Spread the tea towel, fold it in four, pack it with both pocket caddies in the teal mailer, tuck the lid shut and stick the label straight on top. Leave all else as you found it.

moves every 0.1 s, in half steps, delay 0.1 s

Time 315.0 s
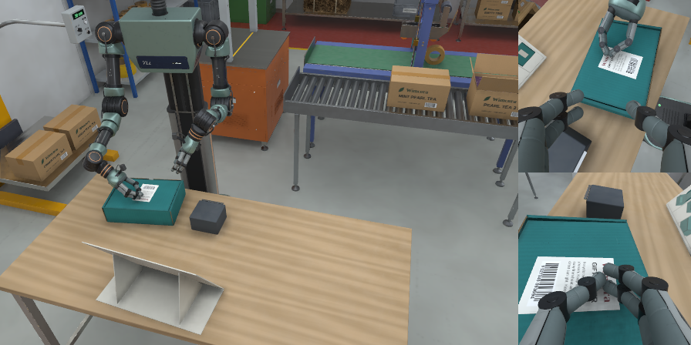C538 R363801595577558474480483404000t500493645i512506647m488504646e328745686 L407770602442579482485511598051t500535645i512467646m488466647e450749688

R477510499t500515493i500488495m500488495
R477510501t500508497i500494498m500493498
R477510501t500501500i500500501m500499500
R482510502t500500501i500501500
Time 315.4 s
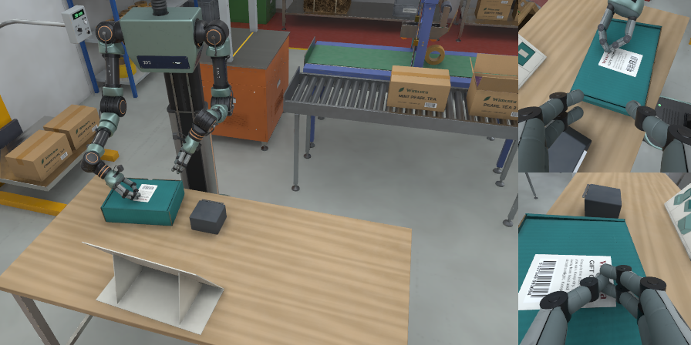C538 R361801594577558474480482404000t500496644i512503645m488502645e325744684 L408770602442579482485511598051t500535645i512467646m488466647e450749688

Rt500500499m500500501
Rt500501499
Ri500499500
R492506504m500501500
R495486503t500494500i500506501m500508501
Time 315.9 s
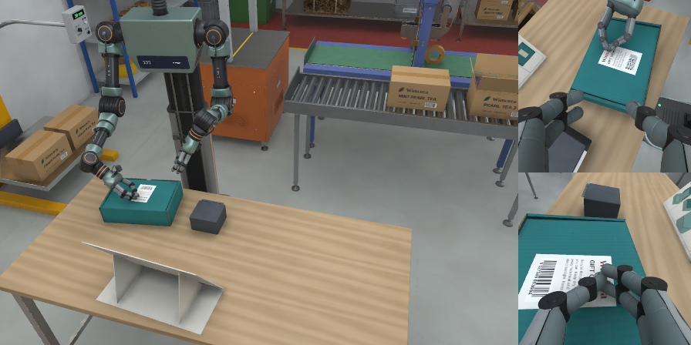C538 R359801594577558474480482404000t500494645i512504646m488502646e325743684 L408770602442579482485511598051t500535645i512467646m488466647e450749688

R494462504t500481501i500519501m500519501
R486440510503504505500t500475501i500527501m500523501
R471436522504508508500t500477500i500523500m500525500
R450434536506514515500t500487500m500516500
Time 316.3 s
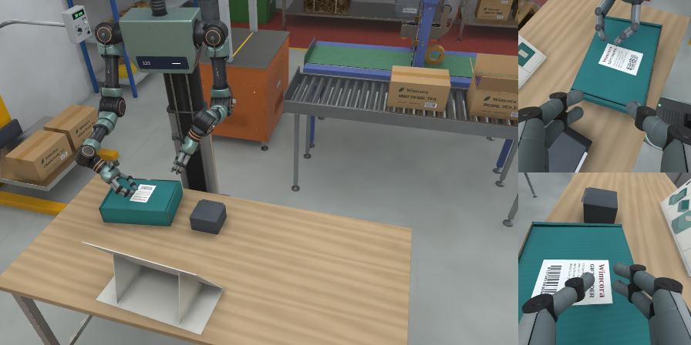C538 R356793594575561473479484404030t500475646i512523647m488520647e324745688 L407770602442579482485511598051t500535645i512467646m488466647e450749688

R432434545510518520500t500494500
R420436549511520523500
R418440548511520523500
R426446543510518520500i500501500m500501500
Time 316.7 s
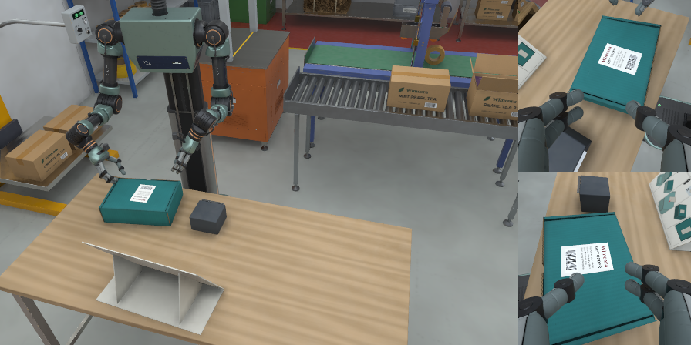C538 R341780604560573468468486406049t500466646i512532647m488532647e317747699 L407770602442579482485511598051t500535645i512467646m488466647e450749688

R439452536507516517500
R454462529506512515500
R470476520505508510500
R484486511
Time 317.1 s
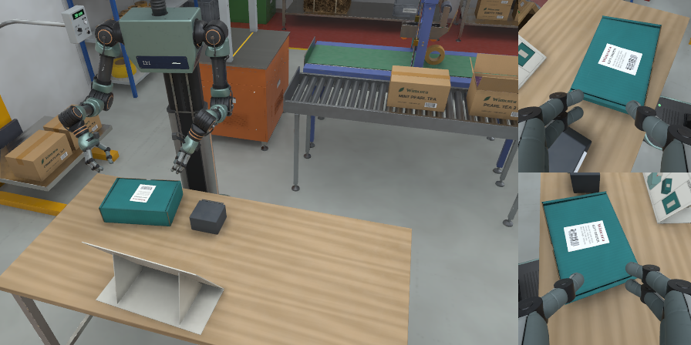C538 R329771611547581466460486410050t500466646i512533647m488533647e305745706 L407770602442579482485511598051t500535645i512467646m488466647e450749688

R496494505
hold
hold
hold
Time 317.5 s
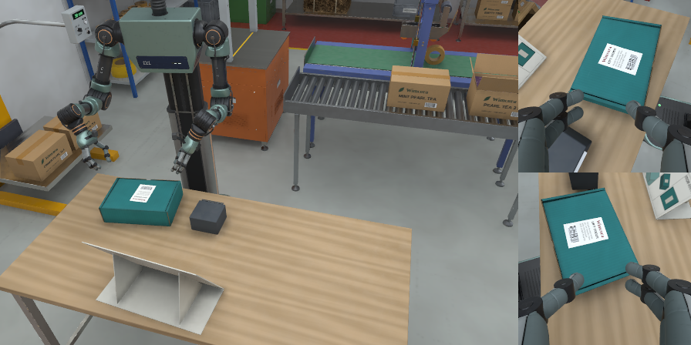C538 R327770611546582467459487410050t500466646i512533647m488533647e303745707 L407770602442579482485511598051t500535645i512467646m488466647e450749688

hold
hold
hold
hold
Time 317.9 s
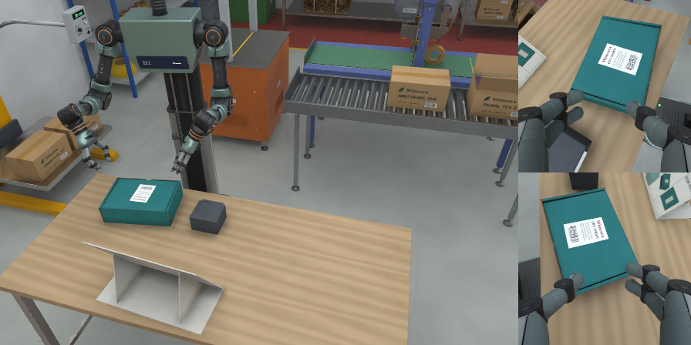C538 R327770611546582467459487410050t500466646i512533647m488533647e303745707 L407770602442579482485511598051t500535645i512467646m488466647e450749688

hold
hold
hold
hold
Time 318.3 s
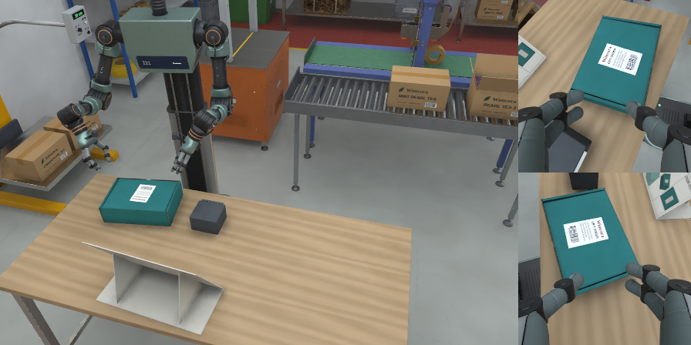C538 R327770611546582467459487410050t500466646i512533647m488533647e303745707 L407770602442579482485511598051t500535645i512467646m488466647e450749688

done
